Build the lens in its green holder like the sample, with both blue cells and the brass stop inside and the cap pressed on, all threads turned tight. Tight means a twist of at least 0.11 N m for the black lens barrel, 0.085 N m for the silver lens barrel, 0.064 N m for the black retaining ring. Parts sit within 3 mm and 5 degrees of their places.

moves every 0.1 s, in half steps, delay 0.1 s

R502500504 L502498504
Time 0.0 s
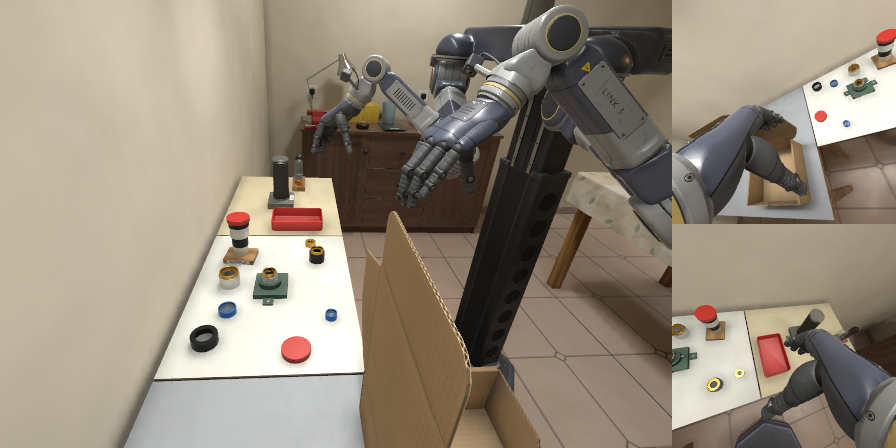C529 R501572490498593464417518553096t515488623i521606624m504606625r487607622l472604602e580565468 L543551373500600500593500535096t515512623i521394624m504394625r487393622l472396602e626548362

B503502505
B512509519
B523517536
B532525551
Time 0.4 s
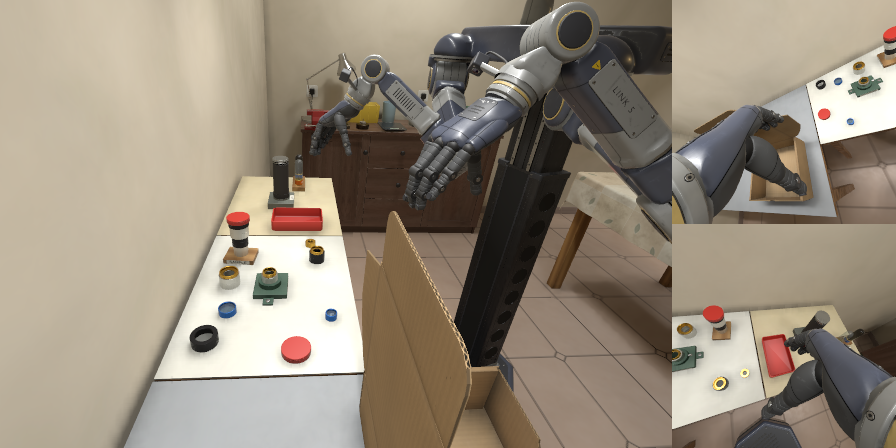C529 R499572483499593464415518549096t515488623i521606624m504606625r487607622l472604602e579565465 L546550368500600500592500539096t515512623i521394624m504394625r487393622l472396602e627548359

B537529560
B538531562
B536529558
B530524549
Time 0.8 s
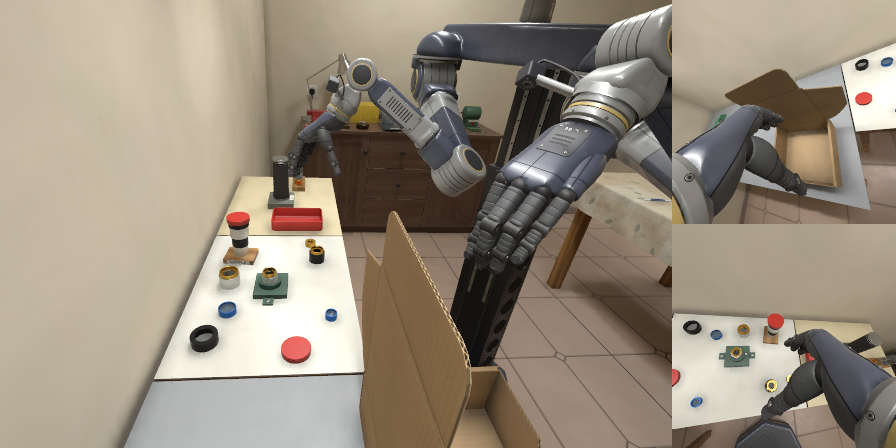C529 R491572439506594465407519533096t515488623i521606624m504606625r487607622l472604602e574565440 L558552335500600501583499555096t515512623i521394624m504394625r487393622l472396602e640548345

B521516535
B509507517
R499498512
hold
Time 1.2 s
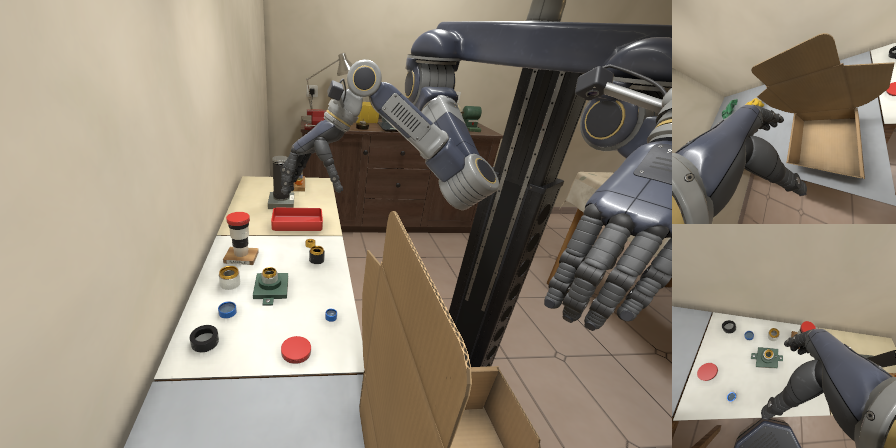C529 R492572420509594466405518525096t515488623i521606624m504606625r487607622l472604602e574565424 L568552322500600501578500562096t515512623i521394624m504394625r487393622l472396602e650548337

hold
hold
hold
hold
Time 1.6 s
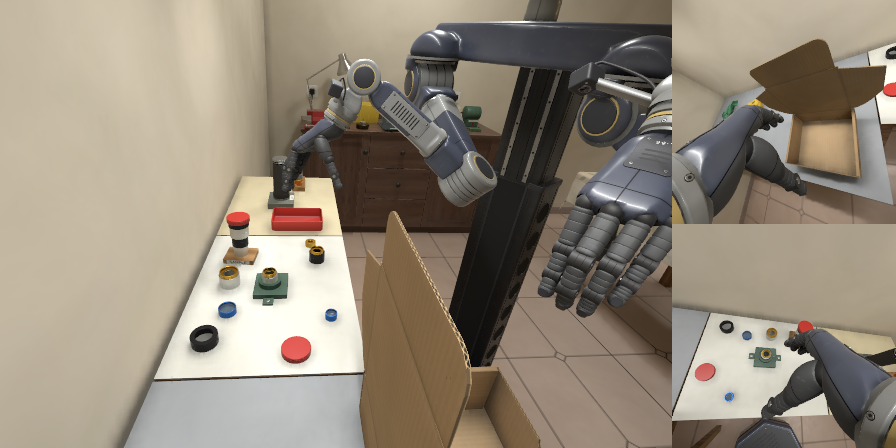C529 R492572421509593466405518525096t515488623i521606624m504606625r487607622l472604602e574565425 L568552323500600501578500562096t515512623i521394624m504394625r487393622l472396602e650548337

hold
hold
hold
hold
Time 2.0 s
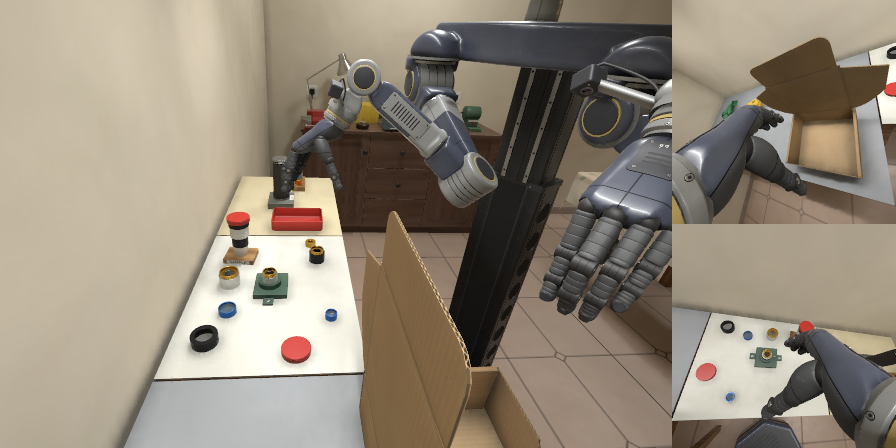C529 R492572421509593466405518525096t515488623i521606624m504606625r487607622l472604602e574565424 L568551323500600500578500562096t515512623i521394624m504394625r487393622l472396602e650548337

Rm500497500
Ri498500500m500480498r500487501l500497502
Ri496500500m500453483r500460494l502476507
Ri495500500m502445459r502440468l506444494
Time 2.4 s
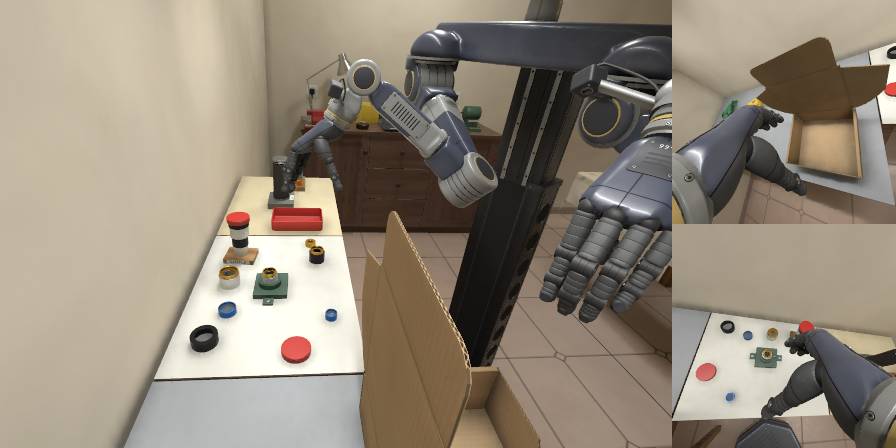C529 R492572421509593466405518525096t515488623i520606624m504592624r487598622l472602604e574565424 L568551323500600500578500562096t515512623i521394624m504394625r487393622l472396602e650548337

Rm503462455r503451451l507440465
Ri498500500m502486469r503477455l504464454
Rl501493468
Rm500500496r500500492l500501486
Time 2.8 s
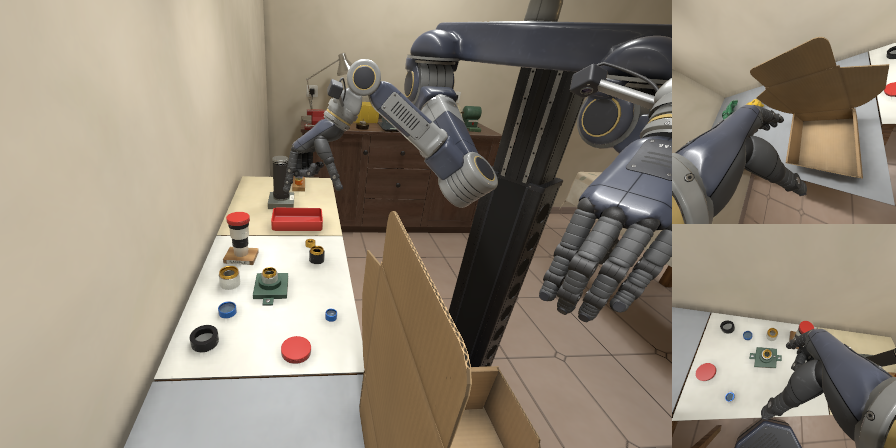C529 R492572421509593466405518525071t515488623i515605624m506544576r490540569l478538565e574565424 L568551323500600500578500562096t515512623i521394624m504394625r487393622l472396602e650548337

Rt500501500i500498500r500501497l501501495
R507510495499504503500t500510501i500490501
R516526486496508506500t500514501i500487501r500500499
R524548476495510509500t500515501i500485501
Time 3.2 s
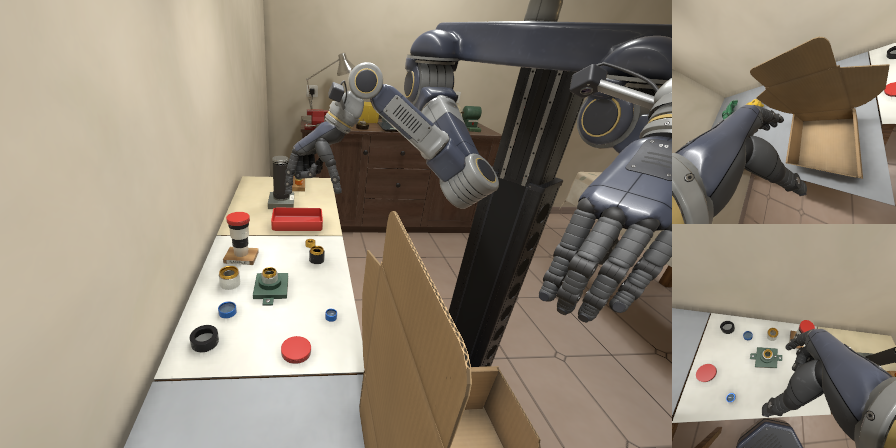C529 R493574420507593465405517527062t515494624i515598625m506544575r490540566l479539560e575566426 L568551323500600500578500562096t515512623i521394624m504394625r487393622l472396602e650548337

R529566472496512511500t500511500i500493500
R531582467494512511500i500494500
R532592464494514511500t500507500i500493500m500500499l500500499e547556597
R532594464494514511500t500501500i500498500m500499500e537544593
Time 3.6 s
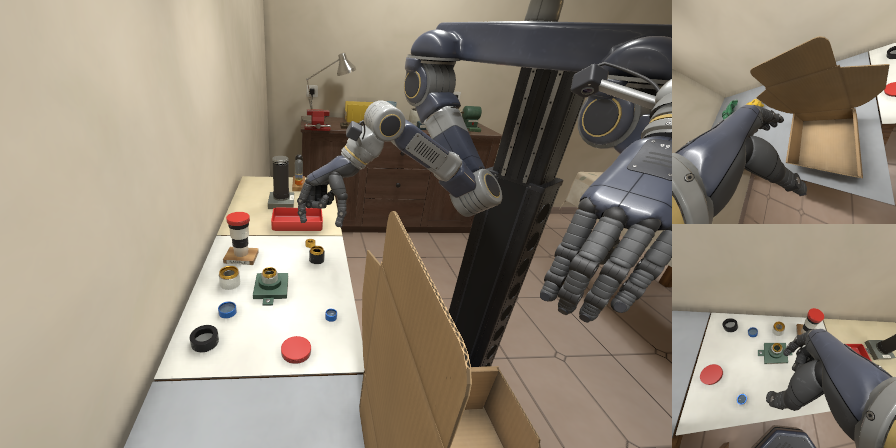C529 R499590412496592461407511535042t515507624i515586625m506544574r490540566l479539560e588579442 L568551323500600500578500562096t515512623i521394624m504394625r487393622l472396602e650548337

R530594465494514511500m500499500
R529588466495512509500m500500501
R526580469497510508500m500501500
R522570475497510508500
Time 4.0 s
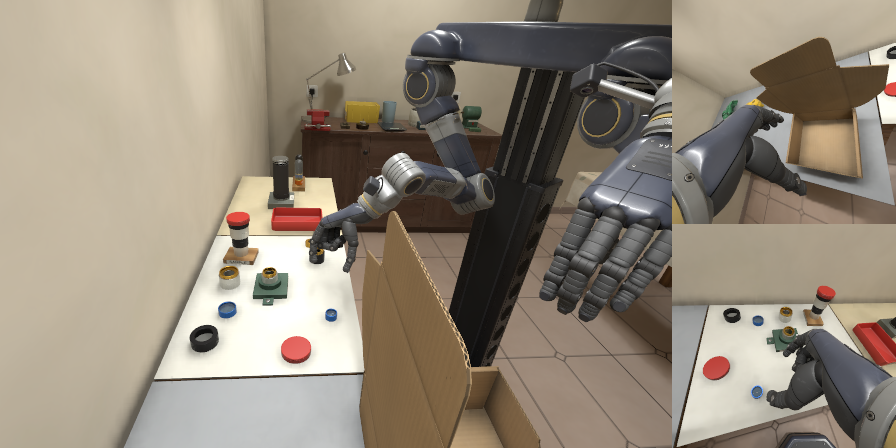C529 R505610403485590459410504543041t515508624i515585625m506543575r490540566l479539559e593588461 L568551323500600500578500562096t515512623i521394624m504394625r487393622l472396602e650548337

R519560479496510506500
R513550485498508505500
R509540490498506505500
R506524493
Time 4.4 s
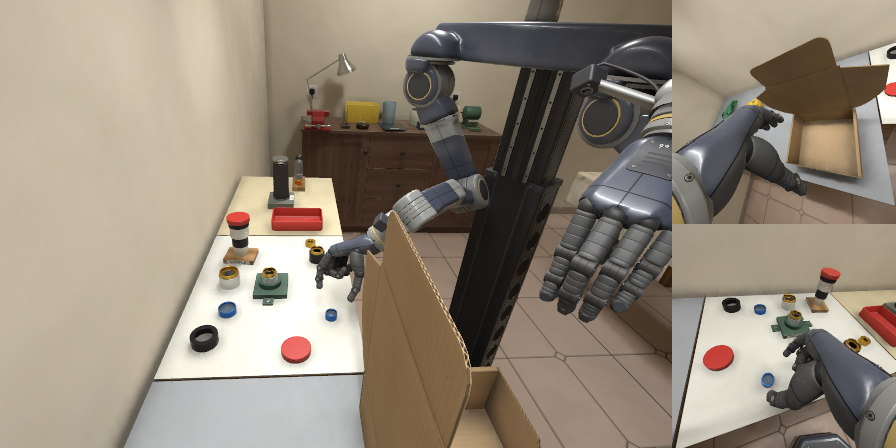C529 R508623398477589459413500549041t515508624i515585625m506544574r490540566l479539559e593590466 L568551323500600500578500562096t515512623i521394624m504394625r487393622l472396602e650548337

R502508499
hold
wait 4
R502498504
hold
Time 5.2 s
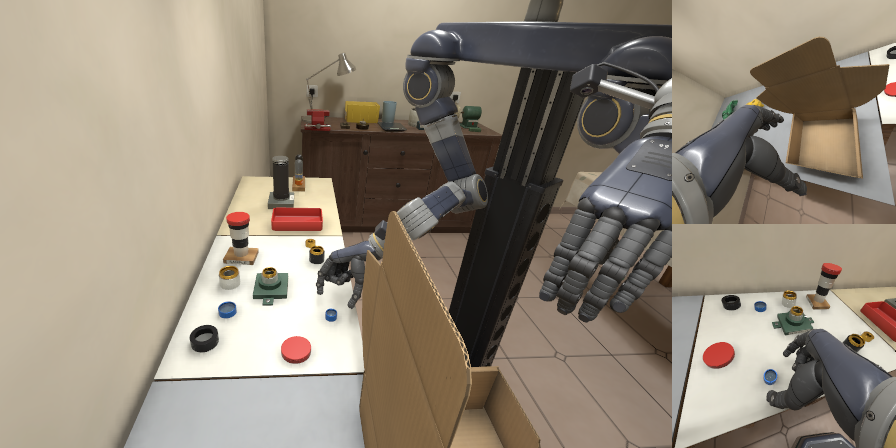C529 R508625398477588459413500549041t515508624i515585625m506544574r490540566l479539559e592591467 L568551323500600500578500562096t515512623i521394624m504394625r487393622l472396602e650548337

hold
R495516493t500502500i500498500
R491534484t500510500i500489500
R491536484t500512500i500488500e495496483
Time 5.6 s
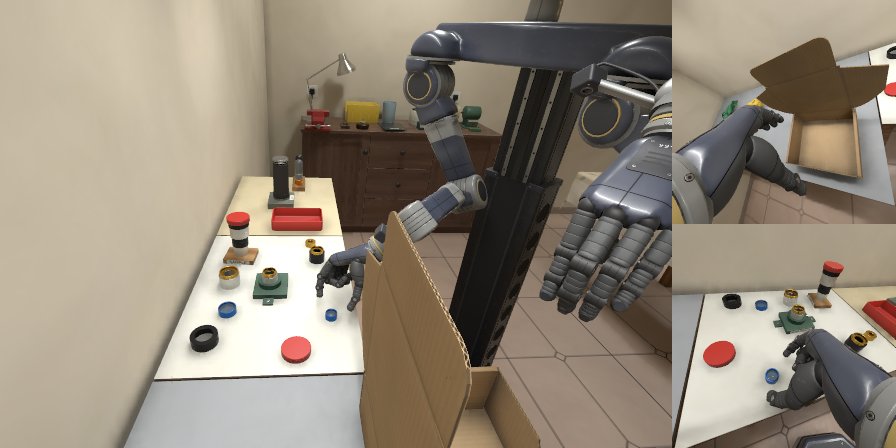C529 R507629396477588459413500549037t515511624i515581625m506544574r490540566l479539559e591591466 L568551323500600500578500562096t515512623i521394624m504394625r487393622l472396602e650548337

R494526487t500511500i500488500
R498514495t500509500i500488500
Rt500509500i500489500
Rt500509500i500490500
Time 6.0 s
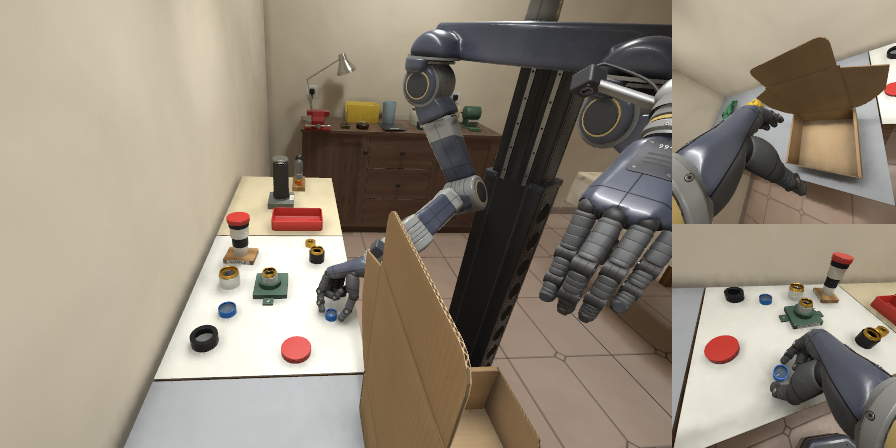C529 R506633394477588459413500549018t515523624i515567625m506544574r490540566l479539559e591590464 L568551323500600500578500562096t515512623i521394624m504394625r487393622l472396602e650548337

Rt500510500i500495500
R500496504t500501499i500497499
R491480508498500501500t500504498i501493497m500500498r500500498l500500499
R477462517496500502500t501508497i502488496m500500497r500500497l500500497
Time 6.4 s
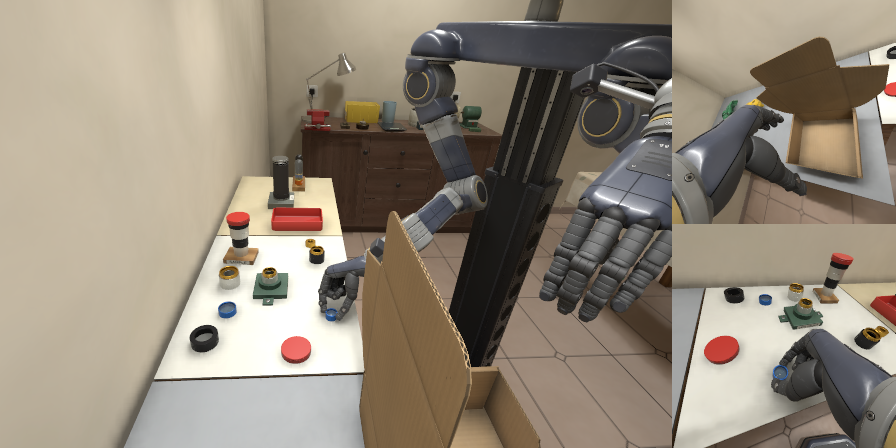C529 R505631394476588458413500549013t515526624i515563625m506544574r490540566l479539559e591590464 L568551323500600500578500562096t515512623i521394624m504394625r487393622l472396602e650548337

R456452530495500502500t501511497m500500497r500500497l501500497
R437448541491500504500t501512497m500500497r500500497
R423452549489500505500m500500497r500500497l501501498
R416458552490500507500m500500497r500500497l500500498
